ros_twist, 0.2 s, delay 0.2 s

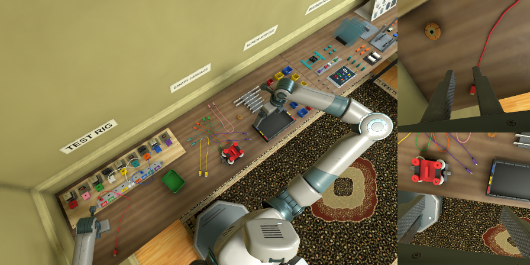R 439 -459 404, 0 0 -100, 0 -100 0, 128. L 498 574 143, -4 19 -98, -28 -95 -17, 31. Base. Camera 245 124 1353, 32 -24 -92, -59 -81 0

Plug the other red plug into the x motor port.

right_twist: {linear: {x: 0.000, y: 0.000, z: 0.000}, angular: {x: 0.00, y: 0.00, z: 0.00}}
right_gripper: {position: 0.128}
left_twist: {linear: {x: -0.132, y: 0.044, z: -0.110}, angular: {x: -0.03, y: 0.63, z: -0.38}}
left_gripper: {position: 0.031}
cmd_vel: {linear: {x: 0.000, y: 0.000}, angular: {z: 0.00}}
